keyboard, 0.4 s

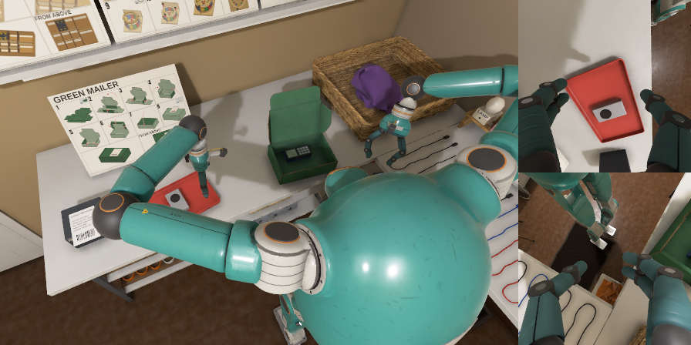R 414 790 601, -23 87 -44, -84 5 54, 51, tips 0 -35 146, 12 34 146, -12 33 146. L -165 825 536, 0 100 -1, 16 -1 -99, 105, tips 0 62 146, 12 -61 147, -12 -61 147. Base. Camera 936, 1 83 56, 100 -2 0

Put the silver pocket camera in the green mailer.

L> a68 r1 s23 q16
